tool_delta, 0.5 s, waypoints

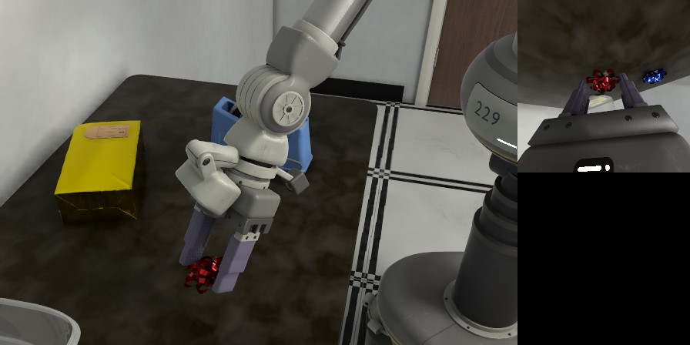R -64 507 496, -36 86 -35, 70 -1 -72, 54. Camera 576, 0 59 81, 100 0 0

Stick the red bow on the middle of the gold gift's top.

R492462476507500512499
